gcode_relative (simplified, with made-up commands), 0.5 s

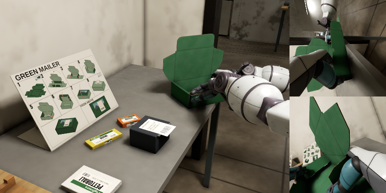R 817 -117 30, 21 87 -44, 97 -11 23, 100, tips 26 -2 153, 31 119 154, 5 118 154. L 819 110 64, 81 -3 -58, 1 100 -4, 18, tips 32 -43 152, 22 -87 155, 5 -76 153. Base. Camera 482 1243 596, 42 -80 -42, -88 -47 0

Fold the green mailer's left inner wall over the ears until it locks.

T1 G91 G1 X-0.3 Y-3.2 Z10.9 A1.4 B3.0 C-0.2 S82.1
T1 M100 (thumb) -1.2 0.3 0.1
T2 G91 G1 X3.5 Y-8.1 Z32.3 A-6.0 B3.5 C2.0 S3.8
M100 (base) 0.4 0.3 0.1
